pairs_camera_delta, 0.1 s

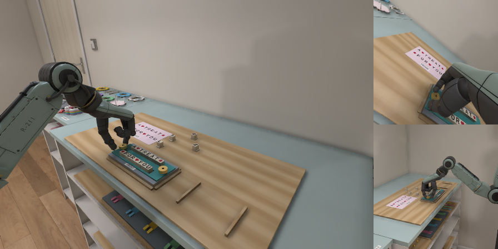R -223 59 642, 1 92 40, 65 -31 70, 11, tips 20 37 148, 21 81 151, 7 53 90, -13 48 79. Base. Camera 1220, -1 -92 -40

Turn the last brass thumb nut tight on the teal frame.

position x=+14 y=+4 z=-6 rotation rx=-0.3 ry=+0.2 rz=+0.2 grip=-1 thumb thumb_x=-1 thumb_y=-2 thumb_z=+0 index index_x=+0 index_y=-4 index_z=-1 middle middle_x=+0 middle_y=+0 middle_z=+0 ring ring_x=+0 ring_y=+0 ring_z=+0 | base forward=+0 left=+0 turn_left=+0.0
